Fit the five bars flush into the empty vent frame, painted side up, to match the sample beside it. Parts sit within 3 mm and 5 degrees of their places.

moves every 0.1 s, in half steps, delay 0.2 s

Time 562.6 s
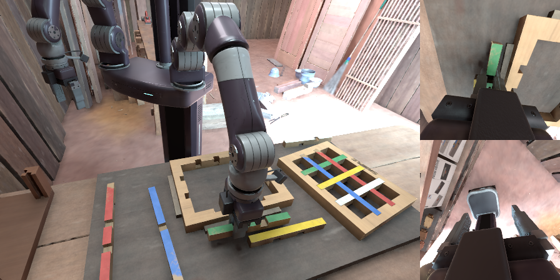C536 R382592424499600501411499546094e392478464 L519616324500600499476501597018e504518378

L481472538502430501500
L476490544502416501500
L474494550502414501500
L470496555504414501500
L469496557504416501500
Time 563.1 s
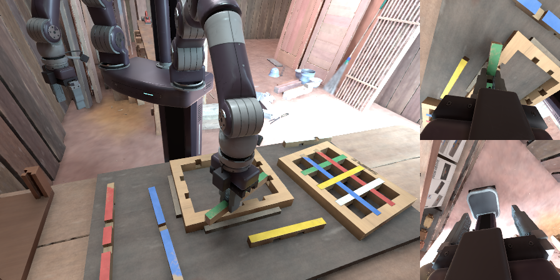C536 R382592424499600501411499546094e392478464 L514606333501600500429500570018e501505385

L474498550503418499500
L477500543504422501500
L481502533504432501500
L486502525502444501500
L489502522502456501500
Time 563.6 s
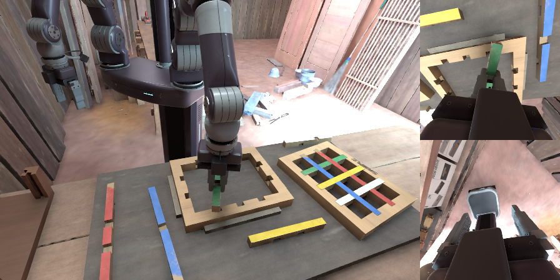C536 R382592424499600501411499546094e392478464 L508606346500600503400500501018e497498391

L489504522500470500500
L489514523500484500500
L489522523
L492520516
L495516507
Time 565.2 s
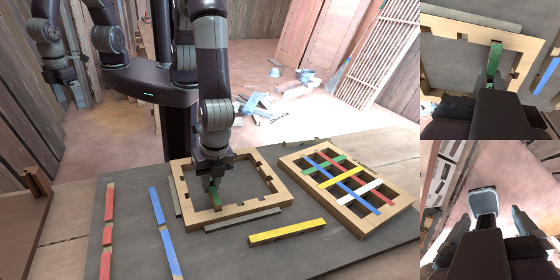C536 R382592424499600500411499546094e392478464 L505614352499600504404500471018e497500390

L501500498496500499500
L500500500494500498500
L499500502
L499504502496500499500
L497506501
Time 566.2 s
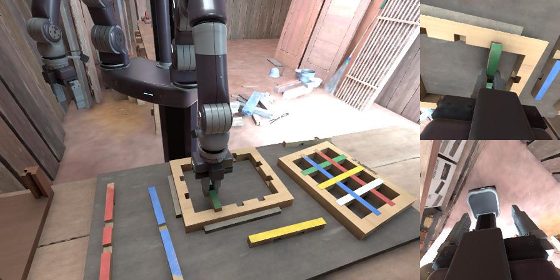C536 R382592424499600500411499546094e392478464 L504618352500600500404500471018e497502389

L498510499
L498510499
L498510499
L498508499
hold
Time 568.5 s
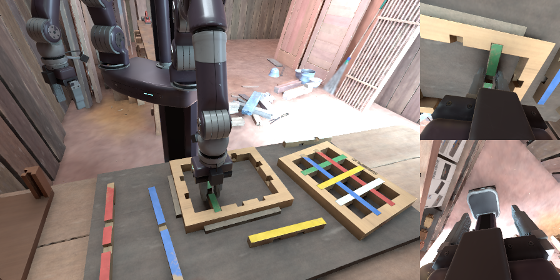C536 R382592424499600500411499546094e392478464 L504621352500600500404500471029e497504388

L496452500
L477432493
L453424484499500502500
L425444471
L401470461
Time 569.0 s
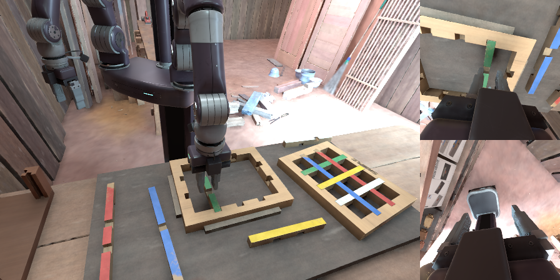C536 R382592424499600500411499546094e392478464 L501610350500600500404500471029e495498392

L391488455
L387494454500498500500
L386494456
L388494456
L396496459
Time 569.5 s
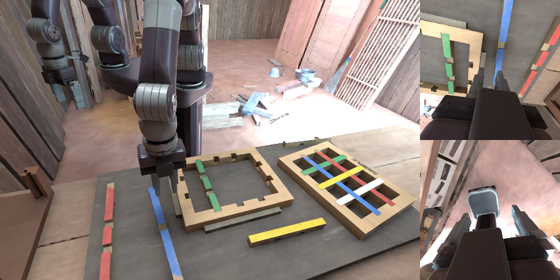C536 R382592424499600500411499546094e392478464 L474604339500600500405501470029e480497390

L405502463
L418510468
L432520476499498502500
L453532484
L470540488
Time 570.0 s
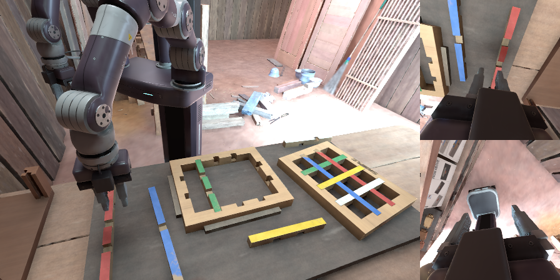C536 R382592424499600500411499546094e392478464 L449605329501600500405501470029e466506384

L485536494
L496526500
L499512502
hold
hold
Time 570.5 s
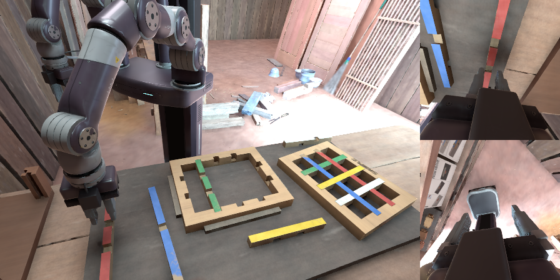C536 R382592424500600500411499546094e392478464 L444614327500600500405500469029e462514380

L503512503500502500500
L506524502500504500500
L504530501
L502530501
L500526500
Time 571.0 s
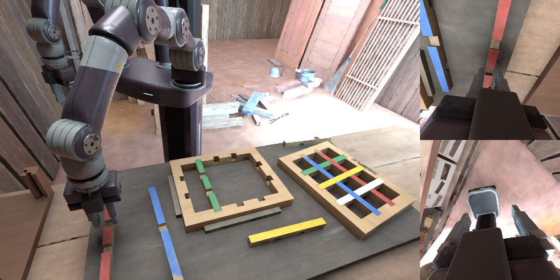C536 R382592424500600500411499546094e392478464 L444617327500600500404500471029e462516379

L499520502
L501510503
L501502503
hold
L499498502498502499472
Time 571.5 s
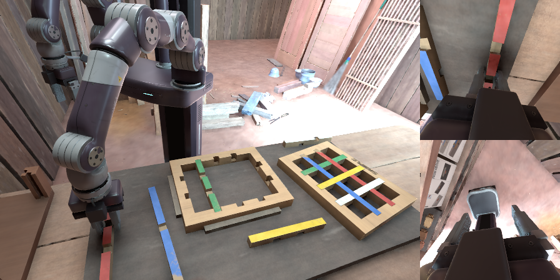C536 R382592424500600500411499546094e392478464 L444623327500600500404500471029e461521377

hold
L499496502500500500500
hold
hold
L501498503
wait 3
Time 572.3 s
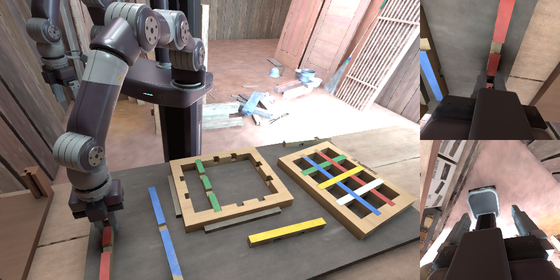C536 R382592424500600500411499546094e392478464 L444623327500600500404500471018e461520378

L499470502
L503442503
L516422513500498500500
L535418526500490500500
L563442542500462500500
L585474557500436500500
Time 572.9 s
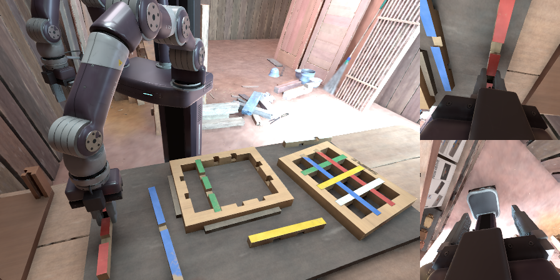C536 R382592424500600501411499546094e392478464 L446613328500600499404500471018e463513381

L599492566501428498500
L603498570501430498500
L605500571501432498500
L607500572501432496500
L607500572501432496500
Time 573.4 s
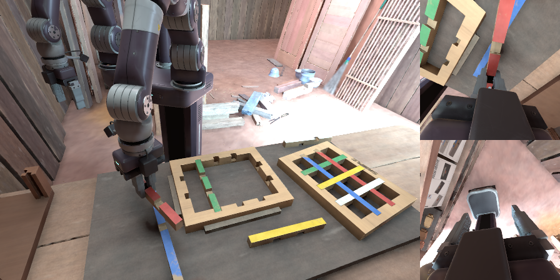C536 R382592424500600501411499546094e392478464 L468605342500600498432499427018e475497391

L605498571501432496500
L600498569501436496500
L591500564501440496500
L574500553501444496500
L559502542503450499500
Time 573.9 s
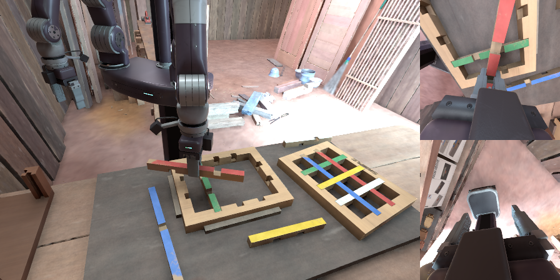C536 R382592424500600500411499546094e392478464 L496605360503600499488500401018e490491400

L543504532501462498500
L533508526501476498500
L528514522501488498500
L525522518
L515522510
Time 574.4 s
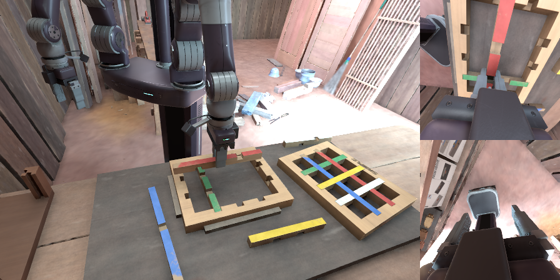C536 R382592424500600500411499546094e392478464 L511607370503600501527500404018e498490404

L505518504
hold
L499502504
L499498504
hold
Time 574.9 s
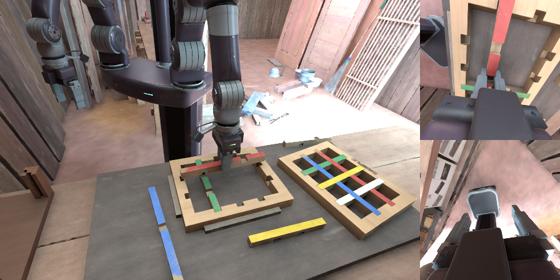C536 R382592424499600500411499546094e392478464 L515612372504600502529501404018e501493402

hold
L499502502
L497506501
L497508501
L497506501
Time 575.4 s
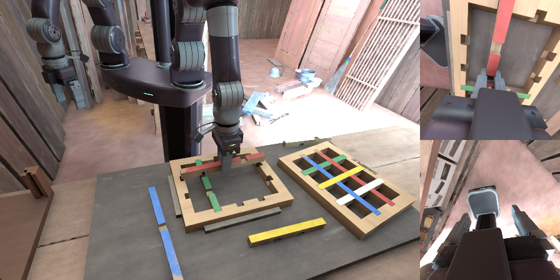C536 R382592424499600500411499546094e392478464 L515613372504600502529501404018e501493402

L496504500
L494500500
L496500500499500502500
L497504501498500506500
L497506501
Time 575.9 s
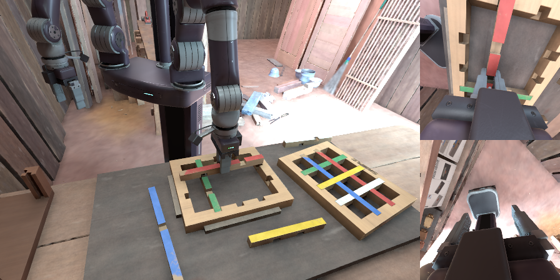C536 R382592424499600500411499546094e392478464 L514615372504600502529500404018e501495400

L497506501497500501500
L498508499
L498510499497500501500
L499508497
L499506497
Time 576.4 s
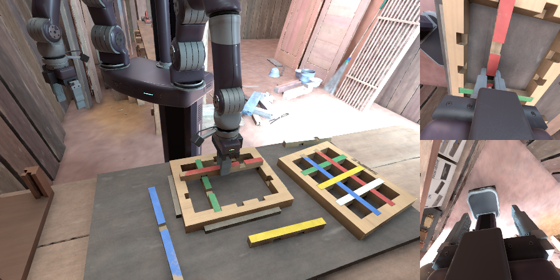C536 R382592424499600500411499546094e392478464 L514617372501600500529500404018e503496400

L499508497
L499510497
L499510497
L497510497
L497510497
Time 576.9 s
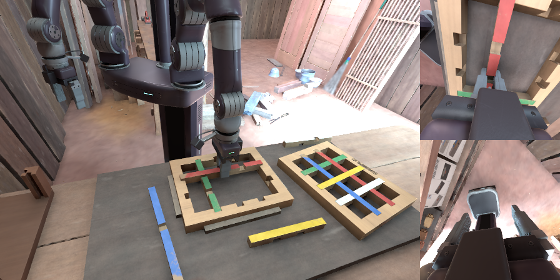C536 R382592424499600500411499546094e392478464 L514619372500600500529500404018e504498398

L497508497
L496502499
L498498499499500504500
L498496499
hold
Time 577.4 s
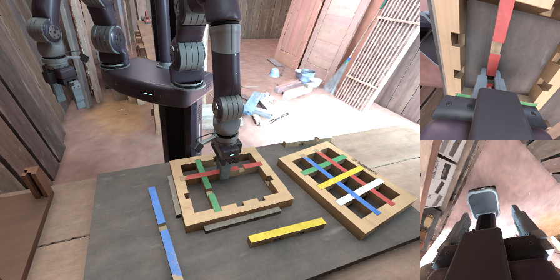C536 R382592424499600500411499546094e392478464 L514621372501600500529500404018e504499397

hold
L499498502500500500500
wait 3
L499498502500500500511
hold
hold
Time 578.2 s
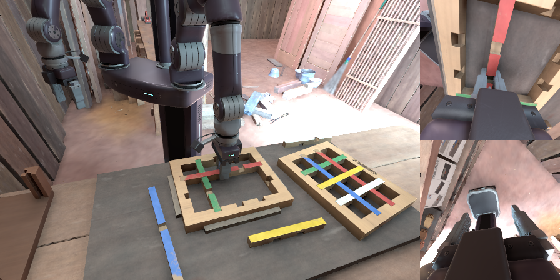C536 R382592424499600500411499546094e392478464 L514621372500600501529500404018e504499397

hold
L497488501498500499500
L497466501497500501500
L507444505
L526428517
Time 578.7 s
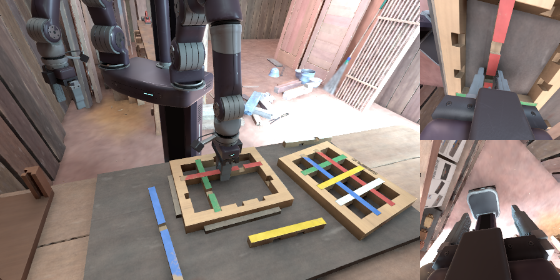C536 R382592424499600500411499546094e392478464 L514620372501600500529500404029e504498398

L550432532
L576456547500502500500
L596480557
L603494562503502499500
L602496563
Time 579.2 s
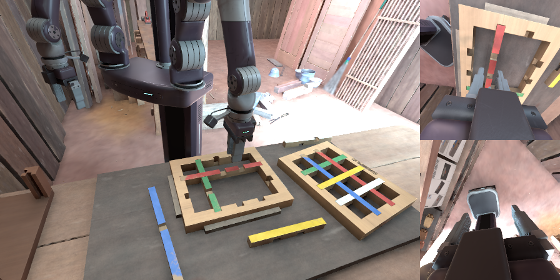C536 R382592424500600500411499546094e392478464 L524605378499600499529499404029e506488410

L600496563503502497500
L600496563
L600498563501502498500
L602498563501504498500
L602496563
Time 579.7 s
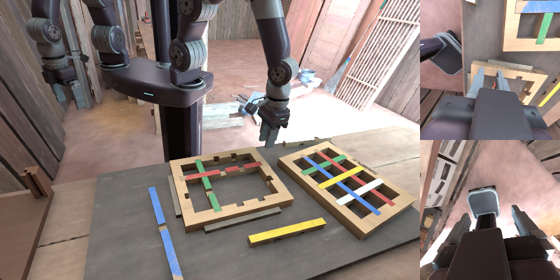C536 R382592424500600500411499546094e392478464 L552604393499600499527500404029e520490419

L600496563
L598496562501502496500
L595498559
L585502552503502499500
L574508546503502499500
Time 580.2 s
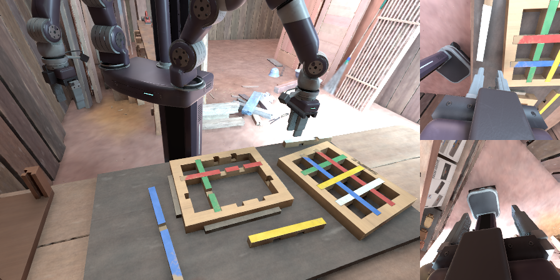C536 R382592424500600500411499546094e392478464 L579603409499600499525499403029e534496427

L564516540
L550526532
L532536521
L517540511
L507532505
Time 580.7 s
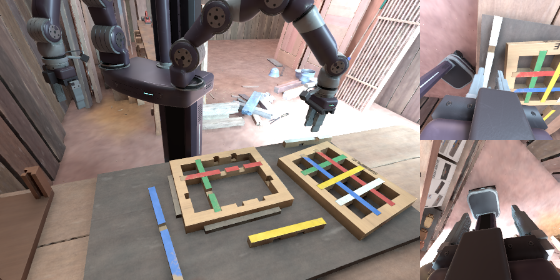C536 R382592424500600500411499546094e392478464 L599607420499600500524500403029e546506433

L501520503
hold
hold
hold
hold
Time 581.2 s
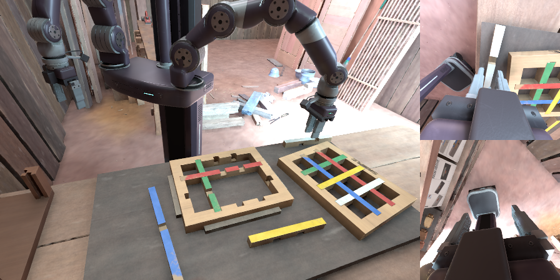C536 R382592424499600500411499546094e392478464 L601614421499600500524500403029e549512433

hold
L498498499
hold
L498498499
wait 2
L494510498500502500500
L489522496
L491528496
L496528499
